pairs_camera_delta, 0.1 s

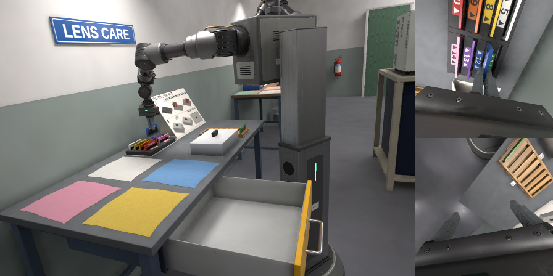R 252 -351 1712, 11 95 28, -85 23 -47, 110. L -318 -58 1560, 11 96 27, -91 -1 41, 5. Base. Camera 1288, -10 -96 -28

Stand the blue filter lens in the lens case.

R: position x=+0 y=+0 z=+0 | L: position x=+3 y=+21 z=+7 rotation rx=+0.2 ry=-0.1 rz=+0.2 grip=-5 | base forward=+0 left=+0 turn_left=+0.0
